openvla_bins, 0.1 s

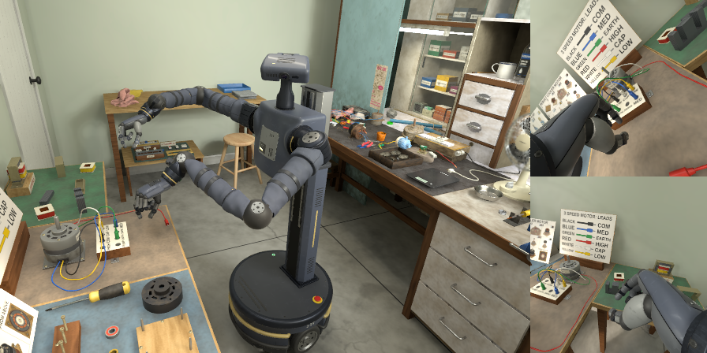R -534 -124 1372, 4 99 -15, -90 -3 -43, 8, tips 15 30 124, 15 63 125, 6 43 74, -10 40 66, -22 39 59. L -402 129 1169, -19 96 22, 84 4 54, 8, tips 16 -30 124, 15 -64 126, 6 -43 74, -10 -40 66, -22 -39 59. Base. Camera 722, 4 -90 -43

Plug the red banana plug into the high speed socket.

128 128 128 128 128 128 22 128 128 128 128 128 128 128 128 128 128 128 128 128 128 128 132 125 135 117 133 121 21 128 128 128 128 128 128 128 128 128 128 128 128 128 128 128 128 128 128
